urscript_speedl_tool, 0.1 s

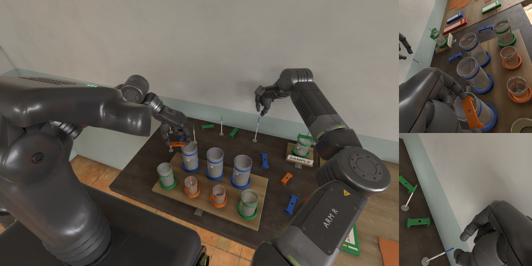R 217 484 643, -2 100 6, -29 -7 95, 6, tips 15 32 124, 15 61 126, 7 44 74, -10 40 66, -22 39 59. L -102 483 483, 0 100 -8, -100 0 1, 31, tips 15 -14 124, 15 -77 125, 7 -45 64, -10 -42 58, -22 -41 52. Base. Camera 652, -4 68 74, 100 6 0

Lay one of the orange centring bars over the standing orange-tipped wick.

speedl(in_tool([0.000, 0.000, 0.000, 0.00, 0.00, 0.00]), a=5) # right
rq_move(239) # right
set_thumb([0.000, 0.000, 0.000]) # right
set_index([0.000, 0.000, 0.000]) # right
set_middle([0.000, 0.000, 0.000]) # right
set_ring([0.000, 0.000, 0.000]) # right
set_little([0.000, 0.000, 0.000]) # right
speedl(in_tool([0.169, -0.098, 0.036, -0.08, -0.03, 0.67]), a=5) # left
rq_move(212) # left
set_thumb([0.000, 0.000, 0.000]) # left
set_index([0.000, 0.000, 0.000]) # left
set_middle([0.000, 0.000, 0.000]) # left
set_ring([0.000, 0.000, 0.000]) # left
set_little([0.000, 0.000, 0.000]) # left
set_base([0.000, 0.000, 0.00])
